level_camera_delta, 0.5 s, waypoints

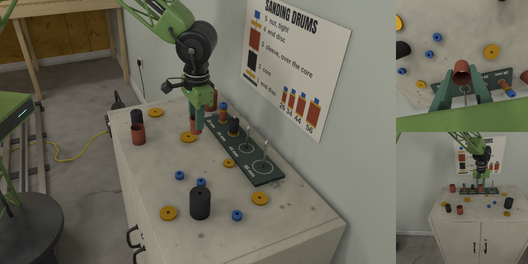R 0 531 761, 0 100 0, -40 0 92, 33. Base. Camera 656, 1 59 81, 100 -1 0

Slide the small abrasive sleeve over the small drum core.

R617501610500500499498 B500500500
